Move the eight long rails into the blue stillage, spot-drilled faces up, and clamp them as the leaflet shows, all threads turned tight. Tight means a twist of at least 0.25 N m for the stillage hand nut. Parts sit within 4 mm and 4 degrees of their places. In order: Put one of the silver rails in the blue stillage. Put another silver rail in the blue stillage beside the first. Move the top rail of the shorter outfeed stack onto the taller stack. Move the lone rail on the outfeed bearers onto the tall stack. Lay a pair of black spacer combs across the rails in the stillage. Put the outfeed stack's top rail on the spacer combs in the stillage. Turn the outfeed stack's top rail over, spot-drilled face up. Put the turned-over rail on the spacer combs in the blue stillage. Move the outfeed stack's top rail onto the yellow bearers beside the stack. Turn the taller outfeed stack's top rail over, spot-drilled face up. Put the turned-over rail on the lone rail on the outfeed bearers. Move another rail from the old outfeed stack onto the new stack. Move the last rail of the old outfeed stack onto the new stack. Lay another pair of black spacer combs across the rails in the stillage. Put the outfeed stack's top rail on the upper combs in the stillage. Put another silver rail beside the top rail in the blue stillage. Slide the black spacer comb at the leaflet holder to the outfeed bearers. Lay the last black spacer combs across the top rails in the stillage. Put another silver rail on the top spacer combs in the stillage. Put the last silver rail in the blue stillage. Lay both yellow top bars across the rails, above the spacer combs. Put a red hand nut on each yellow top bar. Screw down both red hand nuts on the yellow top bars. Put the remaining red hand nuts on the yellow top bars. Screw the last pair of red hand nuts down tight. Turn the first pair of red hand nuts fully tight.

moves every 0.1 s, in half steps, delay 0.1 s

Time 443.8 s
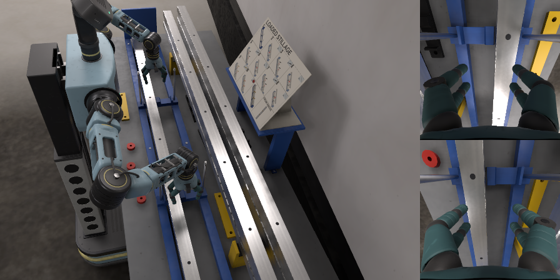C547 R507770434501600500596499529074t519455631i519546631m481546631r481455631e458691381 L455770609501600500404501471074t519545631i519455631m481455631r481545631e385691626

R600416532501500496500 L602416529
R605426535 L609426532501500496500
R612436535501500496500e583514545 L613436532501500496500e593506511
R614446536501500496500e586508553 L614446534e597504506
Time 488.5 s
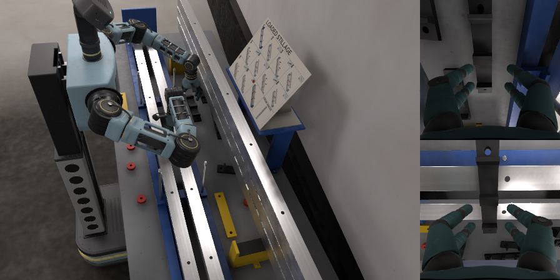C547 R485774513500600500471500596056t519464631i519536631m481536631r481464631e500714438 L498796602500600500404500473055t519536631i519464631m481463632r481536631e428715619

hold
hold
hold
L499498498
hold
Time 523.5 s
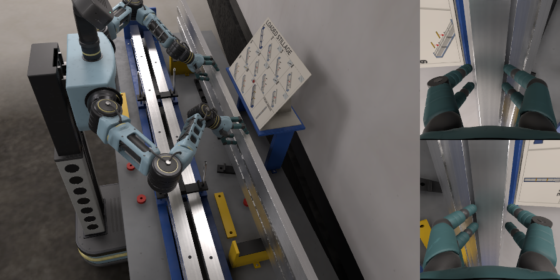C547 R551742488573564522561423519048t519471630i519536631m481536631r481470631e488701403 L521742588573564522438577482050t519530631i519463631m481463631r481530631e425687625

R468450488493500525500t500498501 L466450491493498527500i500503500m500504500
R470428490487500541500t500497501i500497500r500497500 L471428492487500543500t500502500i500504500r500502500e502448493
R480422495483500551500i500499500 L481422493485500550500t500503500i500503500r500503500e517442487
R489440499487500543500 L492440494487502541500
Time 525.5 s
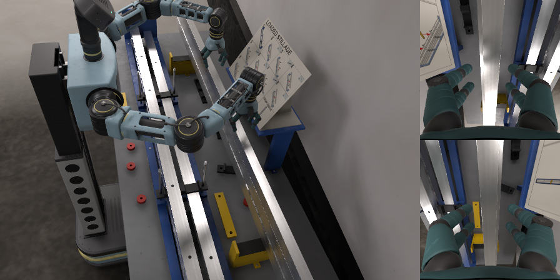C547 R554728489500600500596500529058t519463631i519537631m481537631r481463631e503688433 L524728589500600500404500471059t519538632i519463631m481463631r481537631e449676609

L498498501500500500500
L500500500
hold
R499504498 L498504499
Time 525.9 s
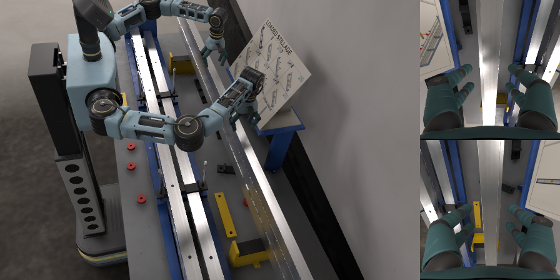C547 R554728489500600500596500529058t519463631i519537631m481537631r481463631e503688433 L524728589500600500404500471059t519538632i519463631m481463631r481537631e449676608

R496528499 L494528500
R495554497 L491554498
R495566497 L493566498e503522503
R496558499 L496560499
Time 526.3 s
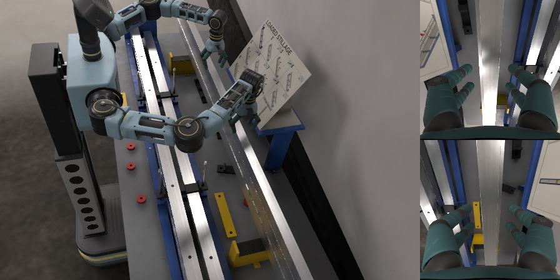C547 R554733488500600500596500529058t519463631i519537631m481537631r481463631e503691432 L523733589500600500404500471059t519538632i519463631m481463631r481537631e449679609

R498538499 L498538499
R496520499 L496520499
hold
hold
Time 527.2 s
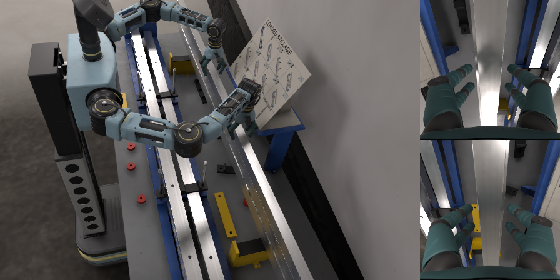C547 R554740489500600500596500529051t519467631i519534631m481535631r481466631e503693431 L523740589500600500404500471054t519535632i519465631m481466631r481534631e449680610

Rt500505500i500495500m500495500r500505500 Lt500495500i500505500m500505500r500495500
Rt500505500i500495500m500495500r500505500 Lt500495500i500505500m500505500r500495500
Rt500505500i500495500m500495500r500505500 Lt500494500i500505500m500505500r500495500
Rt500505500i500495500m500495500r500505500 Lt500494500i500505500m500505500r500495500
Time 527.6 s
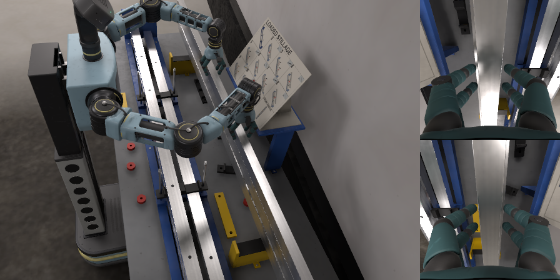C547 R554740488500600500596500529040t519472631i519529631m481529631r481471631e503693431 L523740589500600500404500471042t519529632i519471631m481471631r481529631e449680610

Rt500505500i500495500m500495500r500505500 Lt500494500i500506500m500505500r500495500
Rt500505500i500495500m500494500r500505500 Lt500494500i500506500m500505500r500495500
Rt499500500i500495500m500494500r500505500 Li500506500m500506500r500495500
Rt500501500i500499500m500498500r500501500 Lt500498499i500502499m500501499r500499499
Rt500511497i500485495m500484495r500514496 Lt500489496i500516495m500515495r500485495
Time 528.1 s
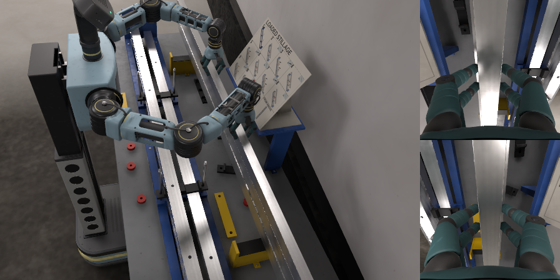C547 R554740489500600500596500529033t519475631i519525631m481525632r481475631e503693431 L523740589500600500404500471033t519524632i519475632m481475631r481524631e449680610

Rt500521492i500471488m500471487r500528488 Lt500479492i500530487m500529488r500471488
Rt500526488i500463481m500462480r500537481 Lt500473488i500539480m500538481r500463481
Li500538480
hold
R500492500502500493500t500524490r500535482 L500492500502500493500
R502484501507500481500 L502482501507500481500
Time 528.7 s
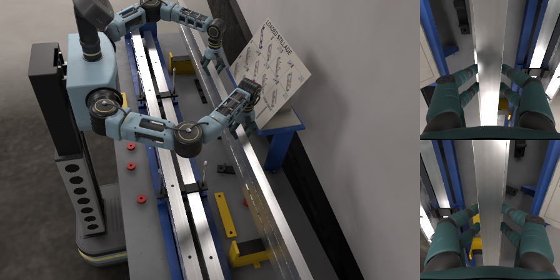C547 R554740489501600500596499529029t519478630i519523631m481523631r481478630e503693431 L523740589500600500404501471029t519522631i519477631m481477631r481522631e449680610

R509478504512500468500 L511478503510500468500
R518478505513500459500e488492458 L518478505513500457500
R518482503514500454500 L518482505514500453500
R509490502516500452500 L509490504513500451500
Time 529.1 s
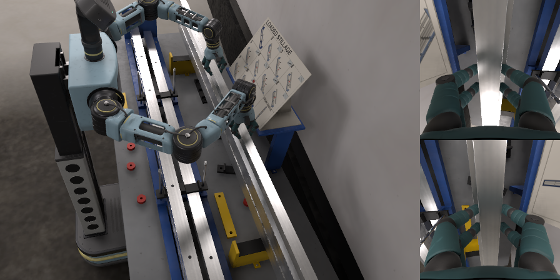C547 R558739490521598506593479529029t519478630i519523631m481523631r481478630e501693424 L527739590520598507406521472029t519522631i519477631m481477631r481522631e443679614

R498496499516500452500 L498496501514500453500e456500529
R484494494516500452500 L484500496514500453500
R474496491516500452500 L475500493516500452500
R472498489516500452500 L473504491515500450500
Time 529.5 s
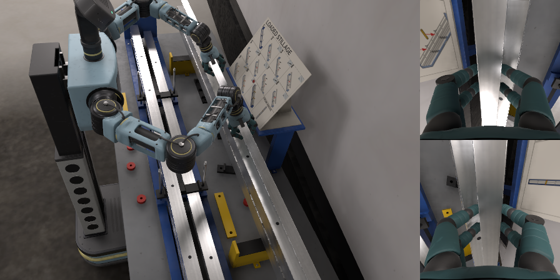C547 R558739490546588513584452526029t519478630i519523631m481523631r481478630e496695414 L527740590546588515416548475029t519522631i519477631m481477631r481522630e435680619

R472500489516500452500 L473506491513500451500
R473502491516500452500 L473508493513500451500
R473504491516500452500 L473510493514500453500
R474506491516500452500 L473510493514500454500
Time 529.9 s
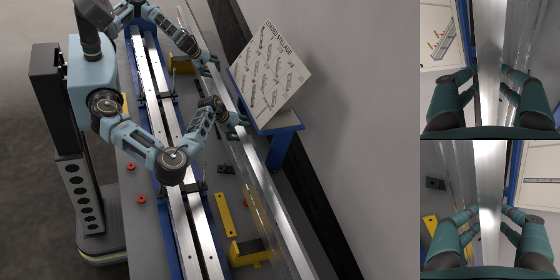C547 R554740489568570520567429521029t519478630i519523631m481523631r481477630e491699405 L524741589568570521433571480029t519522631i519477631m481477631r481522630e427684624

R475508493515500456500 L475512493513500457500
R479508493514500461500 L477512494512500461500e487532506
R482506495510500468500 L482510495508500469500e491524505
R487502497507500479500 L486506496505500480500
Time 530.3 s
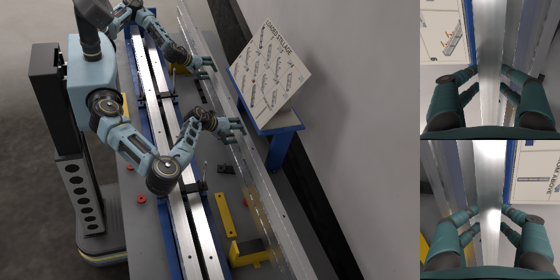C547 R552742488582551525549414515029t519477630i519523631m481523631r481477630e486703401 L521742588582551525451586486029t519522631i519477631m481477631r481522630e424689625

L491504498
hold
R496496499
hold
hold
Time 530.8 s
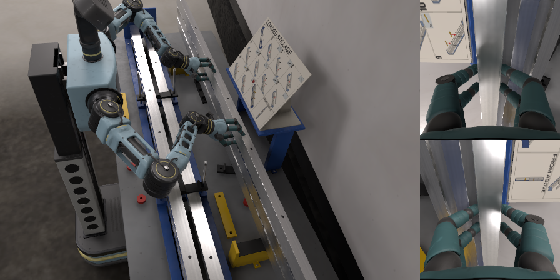C547 R551742488585547525545412514029t519477630i519523631m481523631r481477630e485704401 L521742588584547526455588487029t519522631i519477631m481477631r481522630e424691625

R498500501t500513496i500481493m500480493r500519493 Lt500487496i500521493m500520493r500481493
Rt500499500i500499500m500499500r500499500 Lt500501500i500501500m500501500r500501500
Rt500498500i500502500m500502500r500498500 Lt500502500i500498500m500498500r500502500
Rt500497500i500504500m500505500r500497500 Lt500504500i500496500m500496500r500504500
Rt500492500i500511500m500512500r500492500 Lt500509500i500490500m500490500r500509500
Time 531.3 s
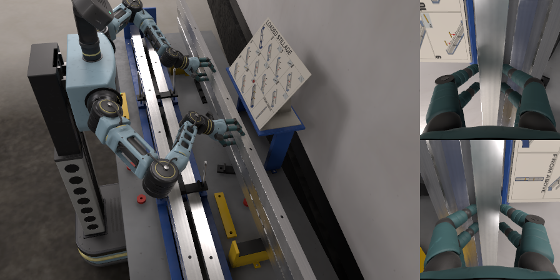C547 R551743488585547525545412514036t519472631i519524631m481525631r481472631e485704401 L521743588584547526455588486036t519526631i519474631m481474631r481527631e424691625

Rt500478499i500522500m500522500r500479499 Lt500523499i500479500m500478500r500523499
Rt500475499i500521500m500520500r500476499 Lt499527499i500480500m500480500r500527499
R498502499t500475498r500476498 Lt499527498r500527498
Rt500477498r500477498 Lt499526497r500526497
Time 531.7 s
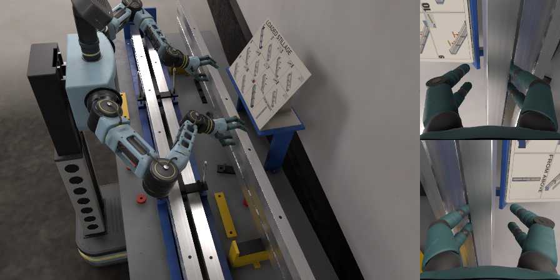C547 R551740488585546526544411513068t519461631i519545631m481545631r481461631e486704401 L521741588585546526456589487067t519538631i519454632m481454631r481538631e424690625

Rt500477497r500477497 Lt500527496r500527496
Rt500476496r500476496 Lt500528496r500528496
Rt500475496r500476496 Lt500528495r500529495
Rt500475495r500475495 Lt500529495r500530495
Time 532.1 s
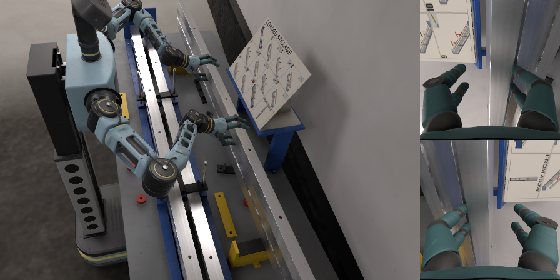C547 R551741488585547525545411513084t519447630i519548631m481547631r481449631e486704401 L521740588585545526457589487073t519541631i519452631m481452631r481541631e424690625

Rt500494499r500492499 Lt500530494r500531494
Rt500512502r500509502 Lt500531493r500532493
Rt500515503r500514503 Lt500532493r500532493
Rt500511502r500511502 Lt500532492r500533492
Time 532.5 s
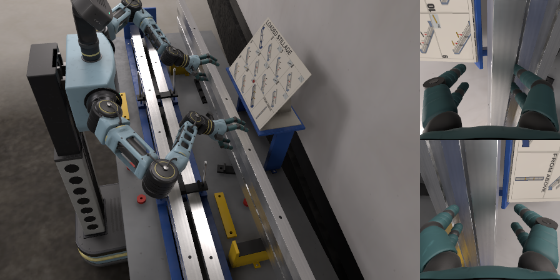C547 R551742487585547525545412513084t519447630i519548631m481547631r481446630e486704401 L521739588585545526457589487075t519543631i519452631m481452631r481543631e424690625

Rt500505501 Lt500533492r500534491
Lt500533491r500534491
Lt500534491r500535490
Lt500535490r500535490
Lr500536490
Lt500535490r500536489
Lr500537489
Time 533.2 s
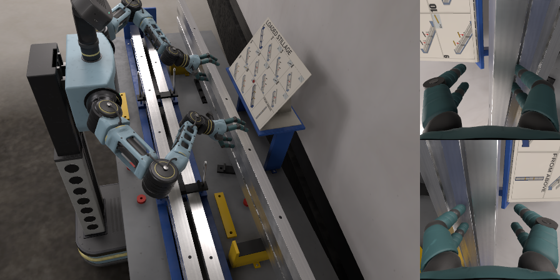C547 R551742487585547525545412514080t519452631i519548631m481547631r481451631e486704401 L522739588586544526458590487077t518545631i519452631m481452631r481545631e423690625

Lt500535489r500537488
Lr500537488
R494496500 L484526496r500537488
R482490497 L473520493r500538487
R474482495498500507500 L464512491496500516500
R469472492493500521500e498472492 L469478492494500523500t500499500r500506498
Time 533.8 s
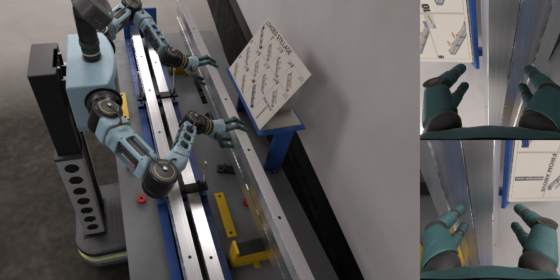C547 R549741487584548525546412514080t519452631i519548631m481547631r481451631e485704400 L519742588584548526454588486107t518575623i519452631m481452631r481576623e422690626

R473466491488500537500e508460500 L473466493488500539500t500477507r500478507
R483464492483500551500e520456513 L482462495486500552500t500476507r500473508
R493464496482500561500e530460527 L491464496481500559500t500484504r500479505
R496464501481500566500e538462539 L497464497481500564500
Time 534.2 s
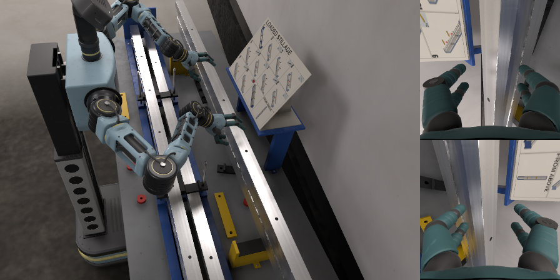C547 R546736485570568520565427520080t519452631i519548631m481548631r481451631e487697401 L515737587569568522434573481083t518551631i519452631m481452631r481553630e422683626

R495468504485500556500e537466542 L498468494482500553500
Re525476530 L496478495487500535500
R494488502496498516500
hold
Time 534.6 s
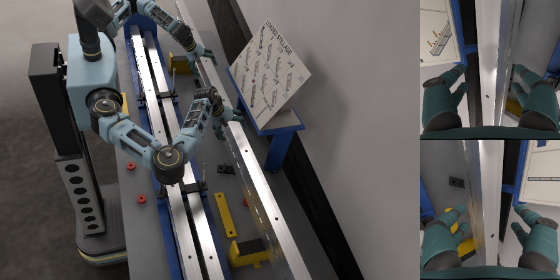C547 R545733486551584515581446524080t519452631i519548631m481548631r481452631e491693405 L515733586551584516419554475081t518548631i519452631m481452631r481548631e425679624

hold
hold
hold
hold
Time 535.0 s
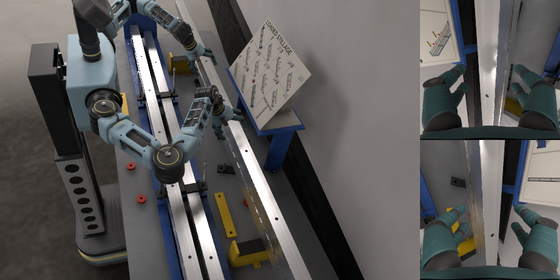C547 R545732486551585516581447525080t519452631i519548631m481548631r481452631e491693405 L515733586551585516419553475081t518548631i519452631m481452631r481548631e426679624

hold
hold
L498500501
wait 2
R517498466494500516500t500505500i500495500m500495500r500505500 L496496538496500516500t500496500i500504500m500505500r500495500
R537496433490500530500 L495494576492500529500
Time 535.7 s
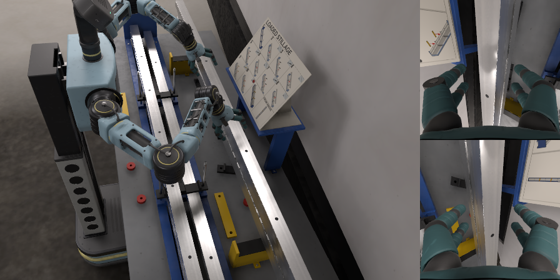C547 R545733485549586515582448525078t519453631i519547631m481547631r481452631e491693405 L515733588549586515418552475079t518547631i519452631m481453631r481547631e425679624

R557494407487500541500t500501500i500498500m500499500r500501500 L493492608487500541500t500496500i500504500e494494502
R561494400486500546500t500507500i500489500m500490500r500510500 L493494616486500546500t500497500i500506500m500506500r500494500e507490496
R562492397486500546500t500501500i500498500m500499500r500501500 L492494619484500546500t500489499i500517499m500517499r500483499
R560494398486500546500t500507500i500490500m500490500r500510500 L492494619486500546500t500496500i500506500m500506500r500494500
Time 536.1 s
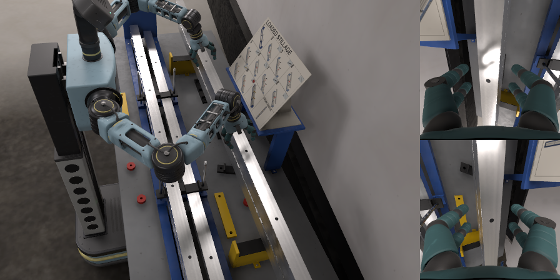C547 R555732469527596508592472528064t519459631i519540631m481540631r481459631e492691406 L513732606527596508408528472064t518541631i519461631m481462631r481539631e425678624

R559494398485502544500t500498500i500503500m500503500r500498500 L493494616486500546500t500502500i500496500m500495500r500504500
R555494408487502541500i500504500 L493494608489500543500
R539496433490500530500 L493496579492500531500
R520498459492500517500 L494496543m500497500r500503500
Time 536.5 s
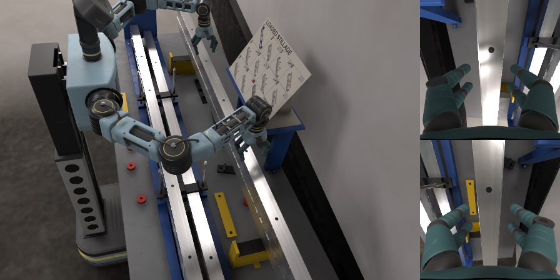C547 R564731453503600502596497529068t519458631i519542631m481542631r481458631e497689414 L512732624503600500404503471068t518542631i519458631m481458631r481541631e433678620

L494498516
hold
hold
hold
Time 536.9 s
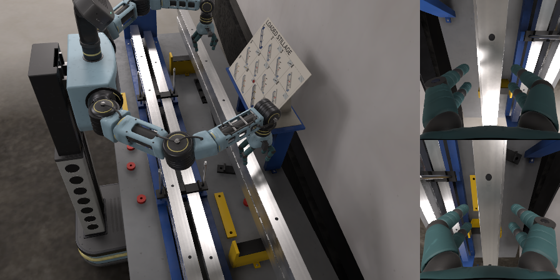C547 R564731451500600500596500529069t519457631i519543631m481543631r481457631e497689415 L511732626500600500404500471069t518542631i519457631m481457631r481543631e435678620

R500500500500500500500
L500500500
hold
hold
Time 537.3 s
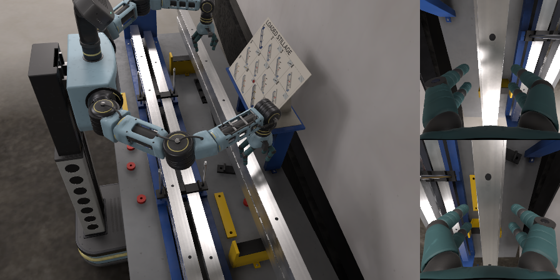C547 R565731451500600500596500529069t519457631i519543631m481543631r481457631e497689416 L512732626500600500404500471069t518542631i519457631m481457631r481543631e435678619

hold
hold
L498498499
hold
L495496497
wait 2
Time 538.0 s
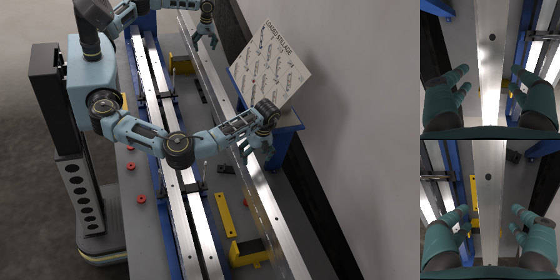C547 R565731451500600500596500529069t519457631i519543631m481543631r481457631e497689416 L512731626500600500404500471069t518542631i519457631m481457631r481543631e434678620

hold
hold
R496530499 L494530500
R494558500 L491558498
R493572498 L491572498
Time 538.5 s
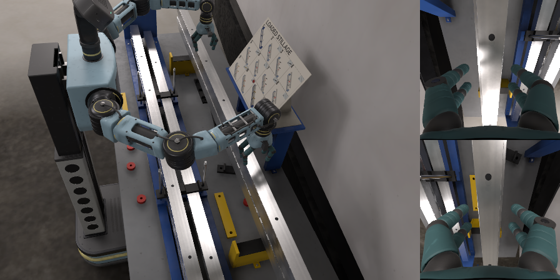C547 R564733451500600500596500529069t519457631i519543631m481543631r481457631e497690415 L511733626500600501404501471069t518543631i519457631m481457631r481543631e434680620

R493562498 L493562498e501516502
R495540497 L493540498
R496520499 L496520499500500500500
hold
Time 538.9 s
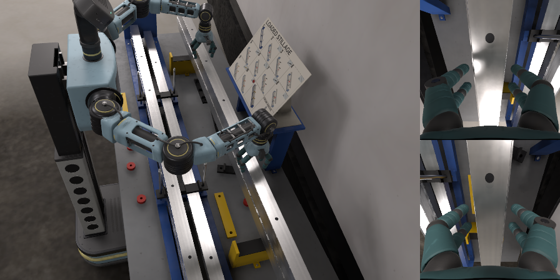C547 R564743451500600500596500529069t519457631i519543631m481543631r481457631e496693414 L511743626500600500404500471069t518543631i519457631m481457631r481543631e434682621

L498502499
R498500501
hold
hold
hold
